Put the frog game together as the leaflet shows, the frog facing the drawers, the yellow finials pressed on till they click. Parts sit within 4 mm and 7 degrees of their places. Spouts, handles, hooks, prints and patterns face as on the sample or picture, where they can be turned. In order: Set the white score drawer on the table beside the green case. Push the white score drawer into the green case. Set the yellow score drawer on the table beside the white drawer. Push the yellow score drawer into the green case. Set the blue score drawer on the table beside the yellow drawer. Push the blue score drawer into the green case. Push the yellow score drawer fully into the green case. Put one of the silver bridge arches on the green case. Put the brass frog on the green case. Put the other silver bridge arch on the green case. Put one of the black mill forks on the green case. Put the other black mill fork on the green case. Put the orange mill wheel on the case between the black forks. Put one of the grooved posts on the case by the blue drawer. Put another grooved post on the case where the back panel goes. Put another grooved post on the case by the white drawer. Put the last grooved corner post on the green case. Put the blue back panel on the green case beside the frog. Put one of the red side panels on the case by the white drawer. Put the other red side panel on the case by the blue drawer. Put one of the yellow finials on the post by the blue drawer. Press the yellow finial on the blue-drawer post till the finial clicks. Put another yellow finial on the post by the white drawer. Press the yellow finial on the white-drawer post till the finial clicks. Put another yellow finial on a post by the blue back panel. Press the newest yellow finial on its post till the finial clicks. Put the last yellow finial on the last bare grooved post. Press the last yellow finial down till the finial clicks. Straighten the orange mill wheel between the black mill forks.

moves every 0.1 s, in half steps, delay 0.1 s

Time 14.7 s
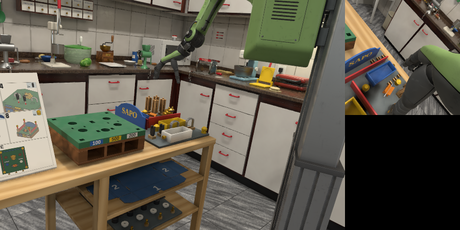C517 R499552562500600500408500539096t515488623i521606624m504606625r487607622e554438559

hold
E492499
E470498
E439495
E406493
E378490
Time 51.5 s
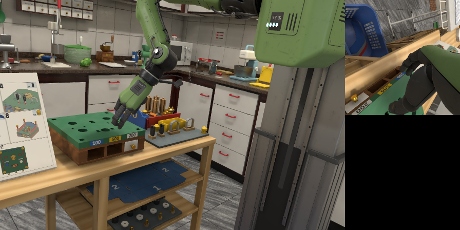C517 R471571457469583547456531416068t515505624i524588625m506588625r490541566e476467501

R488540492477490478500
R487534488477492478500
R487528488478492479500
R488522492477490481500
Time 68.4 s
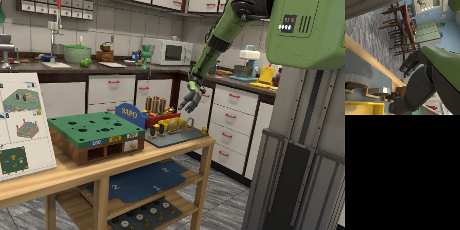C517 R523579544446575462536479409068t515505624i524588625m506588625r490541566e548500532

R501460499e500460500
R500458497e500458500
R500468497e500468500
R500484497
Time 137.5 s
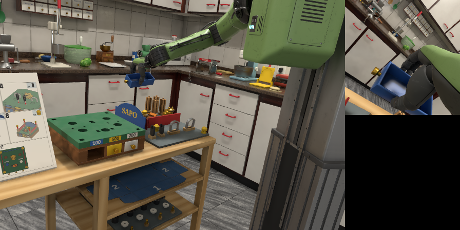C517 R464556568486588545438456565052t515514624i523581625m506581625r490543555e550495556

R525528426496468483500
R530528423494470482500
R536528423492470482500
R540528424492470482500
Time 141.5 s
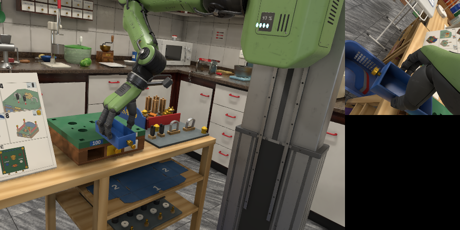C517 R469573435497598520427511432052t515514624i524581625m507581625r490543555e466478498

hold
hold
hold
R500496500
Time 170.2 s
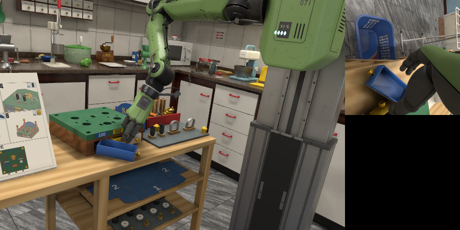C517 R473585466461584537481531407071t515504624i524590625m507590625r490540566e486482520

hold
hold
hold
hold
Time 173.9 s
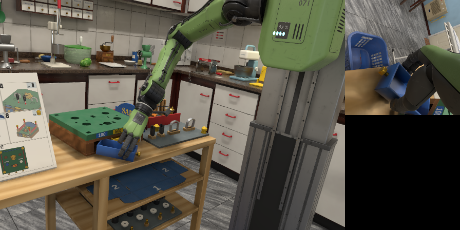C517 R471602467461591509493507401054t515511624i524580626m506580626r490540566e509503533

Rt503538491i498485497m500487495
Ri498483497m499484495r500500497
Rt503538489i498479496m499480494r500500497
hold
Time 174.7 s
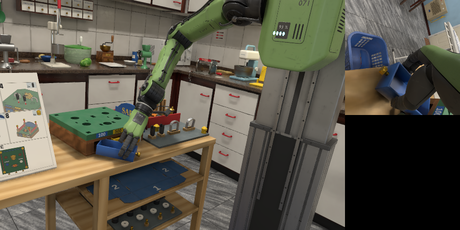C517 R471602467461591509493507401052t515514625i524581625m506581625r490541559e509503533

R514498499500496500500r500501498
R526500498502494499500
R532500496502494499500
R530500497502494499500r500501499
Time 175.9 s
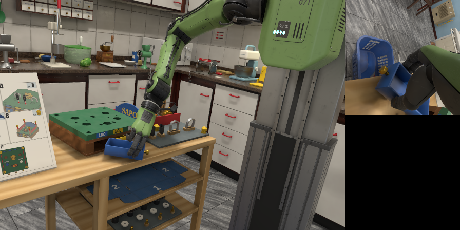C517 R478599466463592513498513401052t515514625i524581625m506581625r490543556e507499534

R501462492522506499500
R502464493518506501500
R504474495512506506500
R505482496505506511500
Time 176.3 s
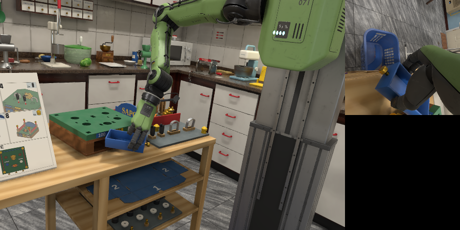C517 R478591466463589527494527404052t515514625i524581625m506581625r490543556e493488527

R506486498505504506500
R503488498504502499500
R500490497504502502500
R499490496504502509500
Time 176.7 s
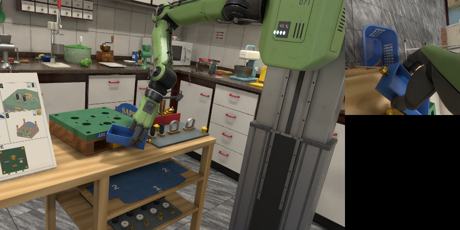C517 R479588465461587531491530405052t515514625i524581625m506581625r490543556e492487526

R502488499505502506500
R504488502504502499500
R502490499504502502500
R499490496503502508500
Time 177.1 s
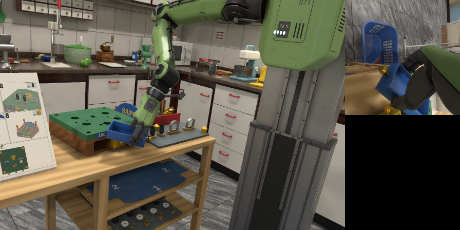C517 R479586466459584534488533406052t515514625i524581625m506581625r490543556e492487525

R502490499504502505500
R504488499503502500500
R502490499503502500500
R498492497502502503500
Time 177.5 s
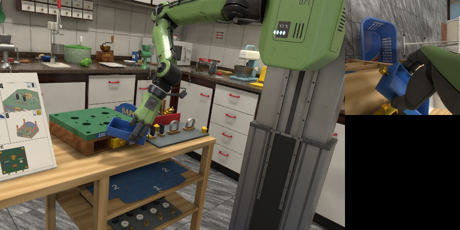C517 R479583465457583537486534407052t515514625i524581625m506581625r490543556e492487525

R499492498503502508500
R503492500502502509500
hold
hold
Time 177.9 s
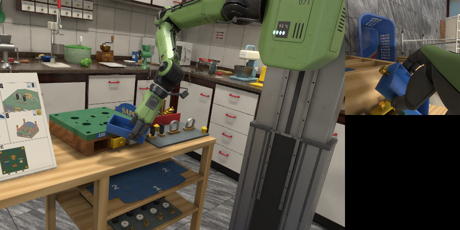C517 R479582465454580539483535408052t515514625i524581625m506581625r490543556e496491528

R499500498501500502500
hold
hold
hold
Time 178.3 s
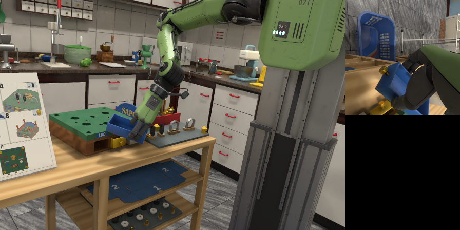C517 R479582465454579539483535408052t515514625i524581625m506581625r490543556e498492529

hold
B504500497
B516500491
B529500483
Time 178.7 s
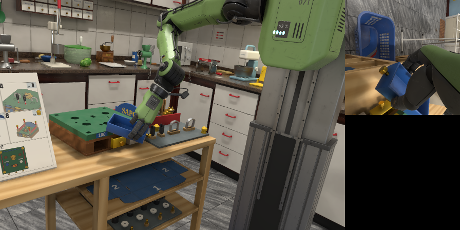C517 R479582465454579539482535408052t515514625i524581625m506581625r490543556e497492529

R495502494 B534499480
B527500483
hold
hold
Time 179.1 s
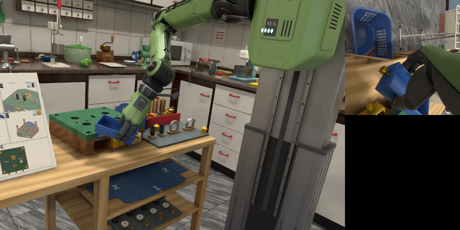C517 R470582460456580542478535409052t515514625i524581625m506581625r490543556e493493524

hold
hold
hold
hold
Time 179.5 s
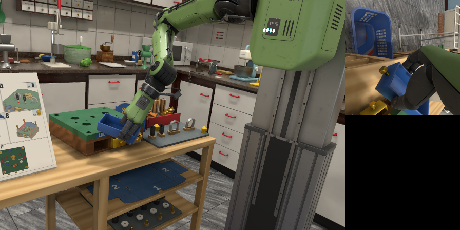C517 R472582462455579541478535409052t515514625i524581625m506581625r490543556e493493525

hold
hold
R503496497494508499500
R498496491490516498500
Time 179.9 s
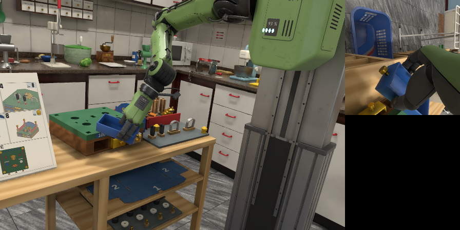C517 R471582462456580541477534409052t515514625i524581625m506581625r490543556e493492524

R497496487488520495500
R499494486484522493500
R501492486482526494500
R500492484481528492500
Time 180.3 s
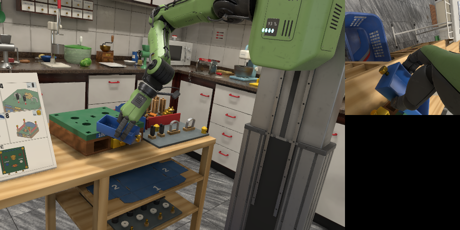C517 R471581459466586539464526410052t515514625i524581625m506581625r490543556e490490523

R500492484481528492500
R497492484484526493500
R497492484485524494500
R500492487485520494500
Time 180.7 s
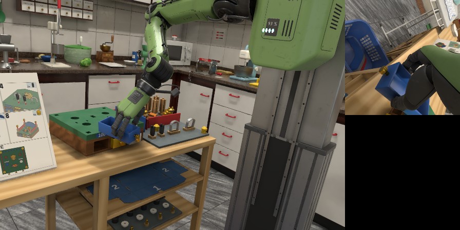C517 R471580455478592533447517417052t515514625i524581625m506581625r490543556e486487520

R501494489488518495500e488490492
R501496492492514496500
R499498493496508498500
hold
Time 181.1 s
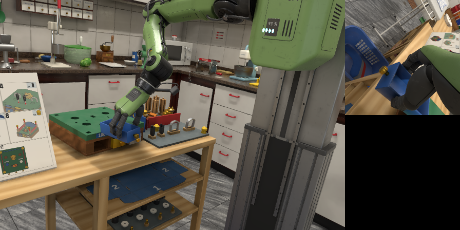C517 R472579453485595527438512422052t515514625i524581625m506581625r490543556e484486519

R500500500500500500500
hold
hold
Rt504538489i499480497m499481495
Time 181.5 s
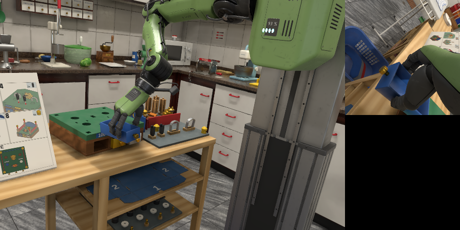C517 R472579453485595527438512423052t515514625i524581625m506581625r490543556e484485518

R506500495499498496500
R516504492497498487500
R513508494495498488500
R498510501497500500500
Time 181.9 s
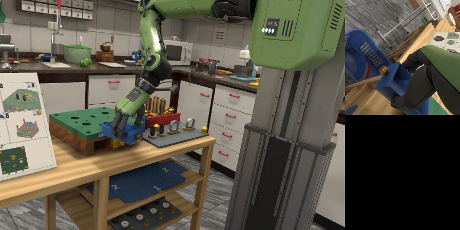C517 R474579452490596525440514422052t515514625i524581625m506581625r490543556e480482515

R491508508
R492508509498500504500
R493512504497500503500
R494512499496502501500
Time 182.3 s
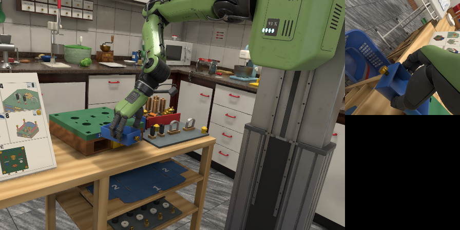C517 R472582453488596524439512422052t515514625i524581625m506581625r490543556e484485519

R491512502497502505500
R488514505499502508500
R493516504498502507500
R499514498494500499500
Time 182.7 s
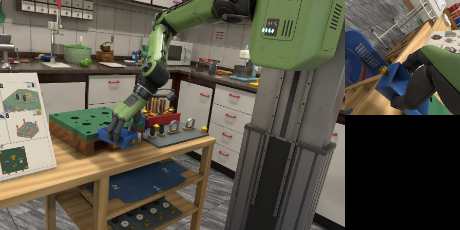C517 R470585454485596522438508422052t515514625i524581625m506581625r490543556e493494524

R499514496494500499500
R496516498499500506500
R499514498499500506500
R502506499493498495500
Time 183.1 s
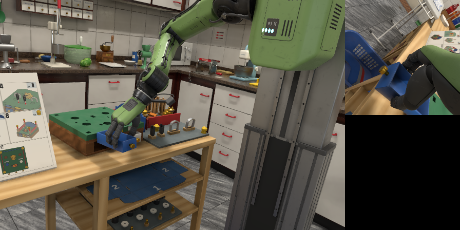C517 R469588453483597520437505422052t515514625i524581625m506581625r490543556e501501527

R500506500493498495500
R498516501500498503500
R501516502501498504500
R501506504496498498500
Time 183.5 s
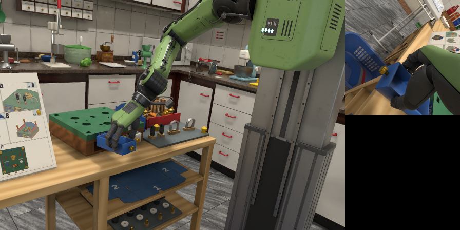C517 R469591453484597517439504421052t515514625i524581625m506581625r490543556e504503527

R499506506493496495500
R501518504496494498500
R504522505498492501500
R507518505498490501500
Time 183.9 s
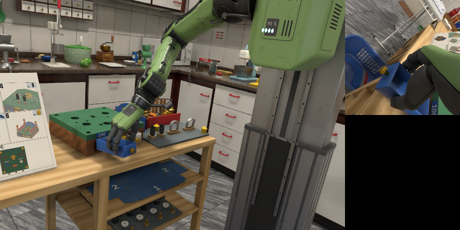C517 R470594454485598514441503419052t515514625i524581625m506581625r490543556e505503527

R507512505497492500500
hold
hold
hold
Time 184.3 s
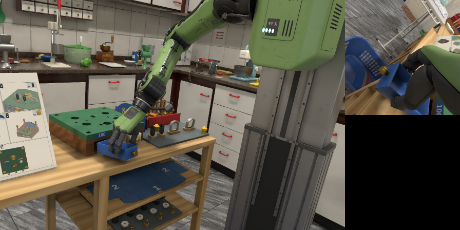C517 R471596455484598512445501416052t515514625i524581625m506581625r490543556e507505528

hold
R502500499
R502504499e500506500
R500508500e500508500
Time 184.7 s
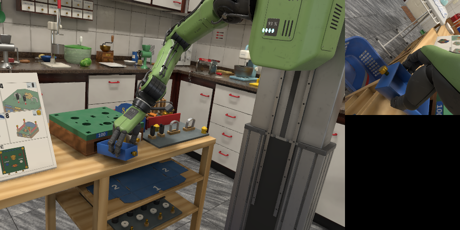C517 R471596455484598512445501416052t515514625i524581625m506581625r490543556e507505528

Re497504500
hold
hold
R496500501
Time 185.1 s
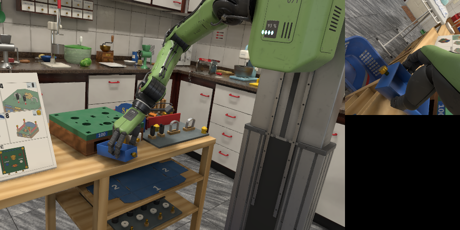C517 R471597455485598512445501416052t515514625i524581625m506581625r490543556e507506528

R493500504501502502500
R491500505
R493500504501502502500
R494498502503504500500
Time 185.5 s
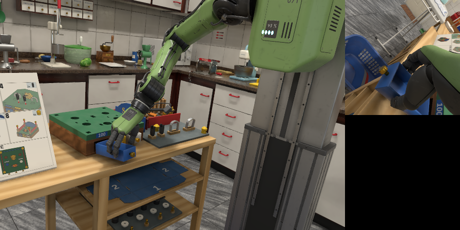C517 R469597456484598513444502417052t515514625i524581625m506581625r490543556e506506528

R496496501503508500500
hold
hold
R495500504
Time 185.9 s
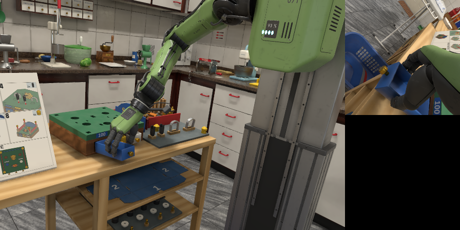C517 R468597456484598514441503419052t515514625i524581625m506581625r490543556e506506528

R492502506
hold
R500500500500502500500
hold
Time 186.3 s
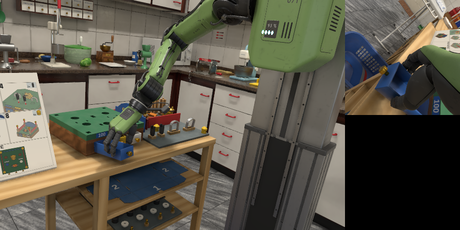C517 R467597457484598515441503419052t515514625i524581625m506581625r490543556e505505528

hold
R500500500
R496502501501502502500
R491502502503506503500
R491504502503506503500
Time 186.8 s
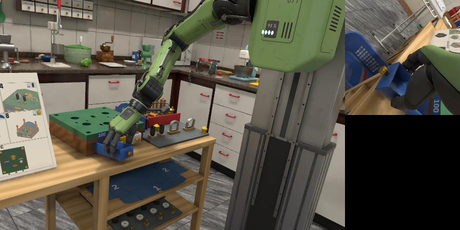C517 R467597457484598515440503420052t515514625i524581625m506581625r490543556e506506528

R491504502503506503500
R488504502504506505500
R488504502504506505500
R490504500503506503500
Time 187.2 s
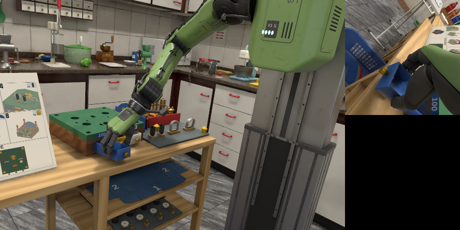C517 R464598458482597518437502423052t515514625i524581625m506581625r490543556e509510527

R491502502503506503500
R490502503
R490502503501504502500
R491500505
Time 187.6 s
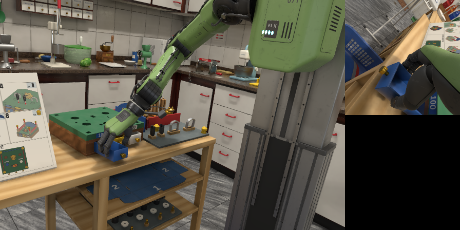C517 R462599459481596520434502425052t515514625i524581625m506581625r490543556e510513526

R494500505
hold
hold
hold
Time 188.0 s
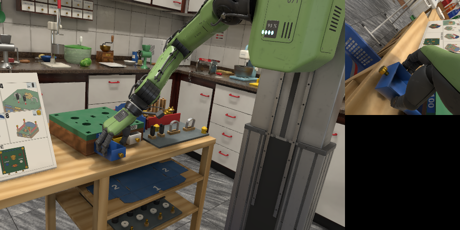C517 R461599460481596521433503426052t515514625i524581626m506581625r490543556e509512526

Rt502524495i499487499m500488498
Rt500504500i500498500m500498500
Rt500499500i500501500m500501500
Rt500498500i500502500m500502500
Rt500498500i500504500m500503500
Rt500493500i500506500m500506500r500499502
Rt500491500i500507500m500508500r500499505
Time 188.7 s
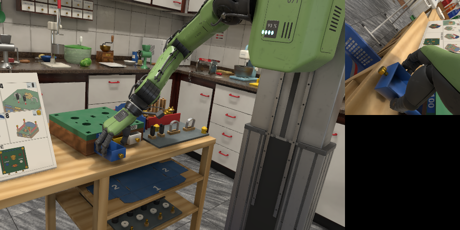C517 R461599460481596521433503426058t515511625i525584626m506584626r490543556e509512526

Rt500494500i499503500m500504500r500499505
Rt500499500i499500500m500500499r500499506
Rm500498500r500499505
R500498500r500499504
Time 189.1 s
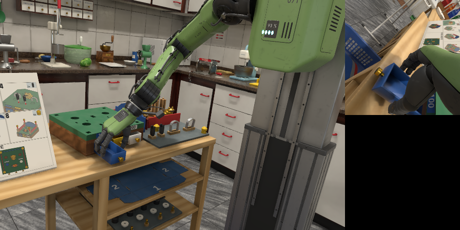C517 R461599459481596521433503426071t515504625i524589626m506590625r490541562e509512526

R500488500502500499500
R500476497r500500501
R505472491503498500500
R510476484504496502500
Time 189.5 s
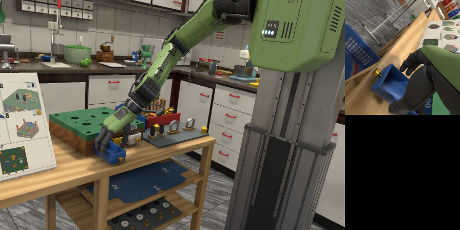C517 R461596459481596521433503426069t515505625i524589626m506588625r490540565e506509526

R516486472502492506500
R520498461502490509500
R522504454502490509500
R521504447499488508500
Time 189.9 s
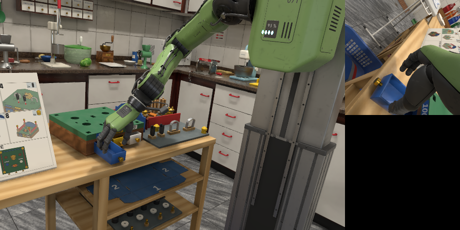C517 R464593454477595522437503423069t515505625i524589626m506588625r490540566e510514526

R518504446501488507500
R517506448501490507500
R513516456498492504500
R509528470498494501500
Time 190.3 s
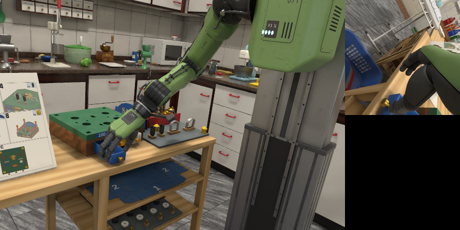C517 R467594442470593521443500418069t515505625i524589626m506588626r490540566e524531518

R506536485500496500500
R500536497
R489522509498500501500
R478506521497500503500
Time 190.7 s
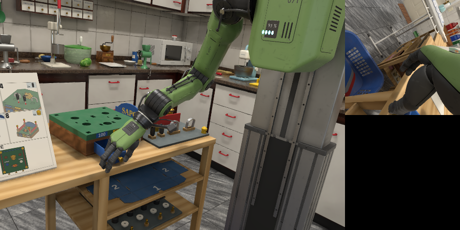C517 R468601438468593519446499416069t515505625i524589626m506588626r490540566e532539512

R468498534495498504500
R462494539495496504500
R462494539495492504500
R464494535494490502500
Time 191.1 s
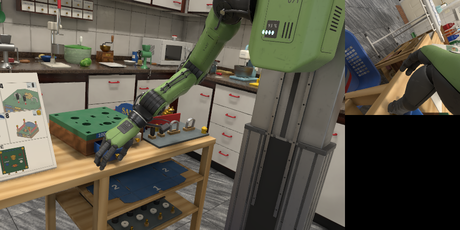C517 R462601444466593516447495415069t516505625i524589626m506588626r490540566e524532518

R467494532496488501500
R469494531496488501500
R470496527496490498500
R473498524499492498500
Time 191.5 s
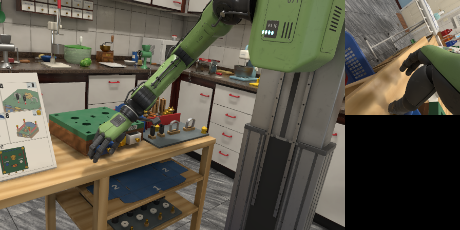C517 R455600451464593510455492411068t516505625i524589626m506588626r490540566e513519524

R480498519500494500500
R484498515500496500500
R492498509
hold
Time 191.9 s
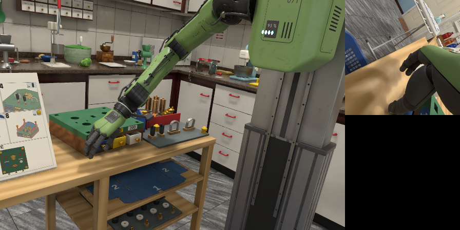C517 R450600456465593507459491409068t516505625i524589626m506588626r490540566e507513525

R500500500500500500500
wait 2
R498500501
R497500503
R497500503
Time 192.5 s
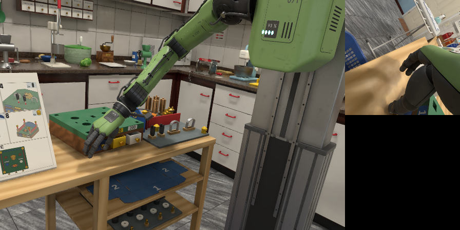C517 R449600456465593507459491409068t516505625i524589626m506588626r490540566e506512525

hold
Rt497500499
hold
R498498501
R498488501503500497500t496500500
R500478500506500495500
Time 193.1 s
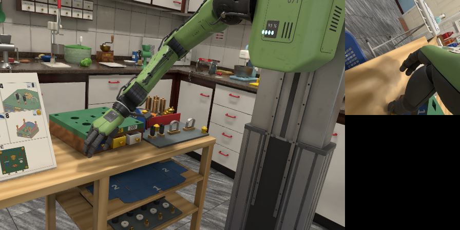C517 R449599457465593507459491409068t517506624i524589626m506588626r490540566e506512525

R505474503509500492500t495499500
R515476509512500490500
R538488518518500488500
R560500529521500488500t501500500
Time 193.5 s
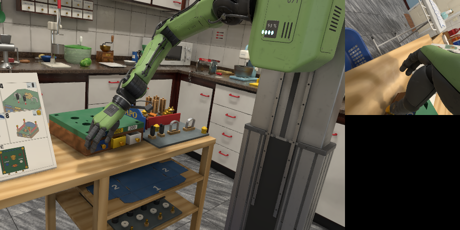C517 R452595458471595515458501409068t513505624i524589626m506588626r490540566e497501525

R566508534520500486500t502500500
R559510531515500487500
R535518521505498493500
R513526510494498499500
